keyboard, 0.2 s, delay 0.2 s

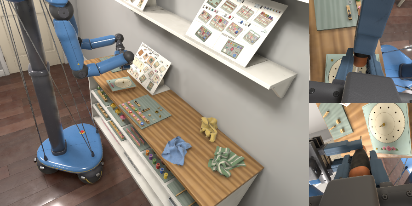R -152 828 1481, -21 70 68, 23 71 -67, 35. L -162 851 1511, 22 74 -64, -95 0 -32, 27. Base. Camera 1862, 6 61 79, 100 -10 0

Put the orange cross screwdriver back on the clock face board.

R> d1 r2 s2 z21 L> x27
